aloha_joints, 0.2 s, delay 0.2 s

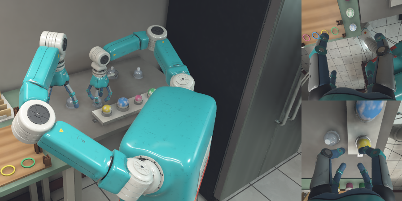R joints 94 74 -82 115 -77 83 138, 421 -271 91, 0 0 -100, -21 98 0, 47, tips 0 -30 124, 30 0 123, 0 30 123, -30 0 123. L joints 117 42 -67 85 -62 107 -15, 412 76 301, 0 0 -100, 0 -100 0, 126, tips 0 73 123, 73 0 123, 0 -73 123, -73 0 123. Torso joints 359. Base. Camera -163 941 1023, 22 -79 -57, -94 -33 10
[2.051, 0.732, -1.161, 1.487, -1.078, 1.865, -0.254, 1.00, 0.000, 0.073, 0.123, 0.073, 0.000, 0.123, 0.000, -0.073, 0.123, -0.073, 0.000, 0.123, 1.646, 1.293, -1.431, 2.016, -1.343, 1.446, 2.402, 0.37, 0.000, -0.030, 0.124, 0.030, 0.000, 0.123, 0.000, 0.030, 0.123, -0.030, 0.000, 0.123, 0.359, 0.000, 0.000, 0.000]

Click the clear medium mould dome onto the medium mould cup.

[2.051, 0.732, -1.160, 1.486, -1.077, 1.866, -0.255, 1.00, 0.000, 0.073, 0.123, 0.073, 0.000, 0.123, 0.000, -0.073, 0.123, -0.073, 0.000, 0.123, 1.639, 1.097, -1.440, 1.594, -1.358, 1.492, 2.178, 0.37, 0.000, -0.030, 0.124, 0.030, 0.000, 0.123, 0.000, 0.031, 0.123, -0.030, 0.000, 0.123, 0.359, 0.000, 0.000, 0.000]
